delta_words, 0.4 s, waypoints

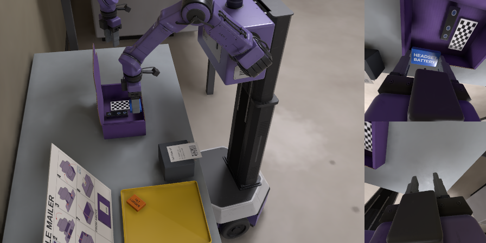R -287 965 1541, 0 100 0, -72 0 70, 40. L -161 1032 1199, 0 100 -1, -17 1 99, 69. Base. Camera 1147, 2 68 73, 100 -2 0

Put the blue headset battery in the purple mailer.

R near 1 L left 5 down 33 away 8 tipaway 0 close 6 B500500500
